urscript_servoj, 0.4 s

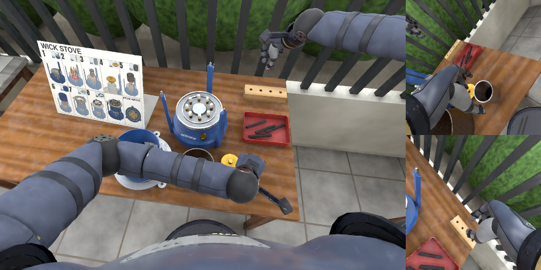R joints 92 47 -111 81 71 -40 40, 669 -281 254, 0 0 -100, 99 13 0, 12, tips 15 28 124, 15 66 126, 6 43 74, -10 40 66, -21 39 59. L joints 50 -1 -102 105 13 -81 75, 299 -171 125, 0 1 -100, -80 60 1, 58, tips 15 3 125, 15 -97 126, 6 -44 74, -10 -40 66, -21 -39 60. Torso joints 782. Base. Head -5 60. Camera 116 -7 737, 50 -4 -87, -9 -100 0
servoj([1.6123, 0.8147, -1.9315, 1.4112, 1.2353, -0.6995, 0.6967]) # right
rq_move(224) # right
set_thumb([0.015, 0.028, 0.124]) # right
set_index([0.015, 0.066, 0.126]) # right
set_middle([0.006, 0.043, 0.074]) # right
set_ring([-0.010, 0.040, 0.066]) # right
set_little([-0.021, 0.039, 0.059]) # right
servoj([0.8659, -0.0158, -1.7805, 1.8385, 0.2301, -1.4203, 1.3100]) # left
rq_move(100) # left
set_thumb([0.015, 0.003, 0.125]) # left
set_index([0.015, -0.097, 0.126]) # left
set_middle([0.006, -0.044, 0.074]) # left
set_ring([-0.010, -0.040, 0.066]) # left
set_little([-0.021, -0.039, 0.060]) # left
set_torso([0.782])
set_base([0.000, 0.000, 0.0000])
set_head([-0.0869, 1.0473])

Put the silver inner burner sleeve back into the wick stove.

servoj([1.6128, 0.8153, -1.9308, 1.4115, 1.2367, -0.7001, 0.6955]) # right
rq_move(225) # right
set_thumb([0.015, 0.027, 0.124]) # right
set_index([0.015, 0.065, 0.125]) # right
set_middle([0.006, 0.044, 0.074]) # right
set_little([-0.021, 0.039, 0.060]) # right
servoj([0.8564, -0.0265, -1.7906, 1.8164, 0.2166, -1.3980, 1.3142]) # left
rq_move(101) # left
set_thumb([0.015, 0.002, 0.124]) # left
set_index([0.015, -0.096, 0.125]) # left
set_middle([0.006, -0.044, 0.075]) # left
set_torso([0.781])
set_head([-0.0845, 1.0449])
